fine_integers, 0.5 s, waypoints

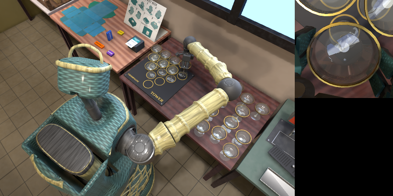R 844 -54 141, -1 1 -100, 94 34 0, 90. Base. Camera -116 -419 1279, 42 33 -85, 57 -82 -3
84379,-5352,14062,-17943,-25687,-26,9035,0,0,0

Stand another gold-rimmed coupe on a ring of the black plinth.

84362,-5270,12180,-17916,-25647,-143,8059,5,0,1
